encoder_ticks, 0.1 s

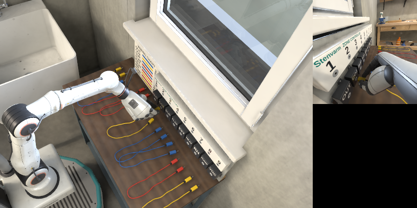R joints -11 7 104 -76 67 127, 704 -49 74, 63 -3 -77, -5 -100 0, 1, tips 24 51 176, 23 82 177, 10 64 89, -15 61 79, -32 59 72. Torso joints 179. Base. Camera 226 -631 1248, 35 43 -83, 83 -56 7
1922,2128,3232,1187,2806,3498,1,24,51,176,23,82,177,10,64,89,-15,61,79,-32,59,72,179,0,0,2048

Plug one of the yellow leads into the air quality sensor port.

1923,2133,3228,1187,2802,3500,0,26,65,171,25,68,172,9,63,89,-14,62,79,-31,59,72,179,0,0,2048
